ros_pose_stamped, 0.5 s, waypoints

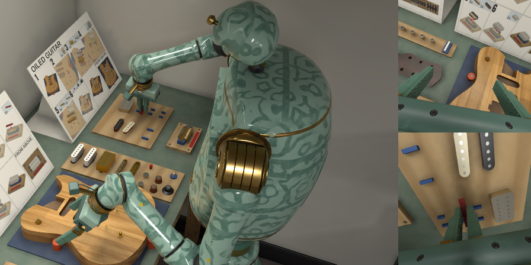R 367 -487 45, -3 -17 -98, 98 -22 1, 10. L 446 181 156, 65 0 -76, 0 -100 -1, 110. Base. Camera 125 1158 1341, 1 -77 -64, -99 -11 11
right_pose: {position: {x: 0.3670, y: -0.4869, z: 0.0451}, orientation: {x: 0.777, y: 0.623, z: -0.065, w: 0.060}}
right_gripper: {position: 0.0096}
left_pose: {position: {x: 0.4463, y: 0.1808, z: 0.1555}, orientation: {x: -0.938, y: 0.003, z: -0.347, w: 0.003}}
left_gripper: {position: 0.1100}
base: {forward: 0.0000, left: 0.0000, turn_left: 0.000}

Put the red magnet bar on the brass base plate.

right_pose: {position: {x: 0.2422, y: -0.4248, z: 0.0574}, orientation: {x: 0.777, y: 0.629, z: -0.010, w: 0.012}}
right_gripper: {position: 0.0000}
left_pose: {position: {x: 0.4457, y: 0.1809, z: 0.1558}, orientation: {x: -0.938, y: 0.003, z: -0.347, w: 0.003}}
base: {forward: 0.0000, left: 0.0001, turn_left: 0.000}
